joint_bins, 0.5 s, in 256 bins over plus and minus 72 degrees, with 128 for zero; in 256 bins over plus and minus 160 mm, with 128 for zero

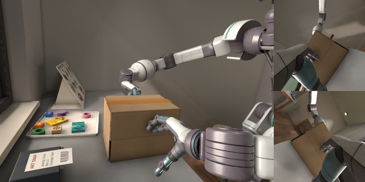R joints 80 53 -72 85 144 -49 -115, 757 -173 877, 36 51 -78, -22 86 46, 119, tips 22 -14 151, 29 127 154, 6 131 154. L joints 66 46 -47 82 126 -60 -105, 765 174 877, 35 -53 -77, 23 85 -47, 119, tips 22 14 152, 30 -130 153, 6 -130 155. Torso joints 466. Base. Camera 997 587 1177, -33 -91 -25, -94 32 7

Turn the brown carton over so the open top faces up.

128 127 128 128 127 129 129 255 128 128 128 128 128 128 128 128 128 128 128 128 128 128 129 128 255 128 128 128 128 128 128 128 128 128 128 128 128 128
